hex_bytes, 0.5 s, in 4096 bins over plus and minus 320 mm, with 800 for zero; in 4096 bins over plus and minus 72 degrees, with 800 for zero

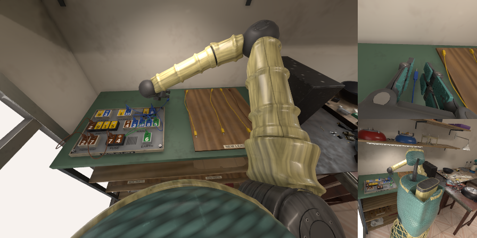R -90 459 678, 26 62 74, 94 0 -33, 26. Base. Head -22 46. Camera 529, 0 72 69, 100 0 0

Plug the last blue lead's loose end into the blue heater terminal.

7948238A282D8017DED08800800800800800
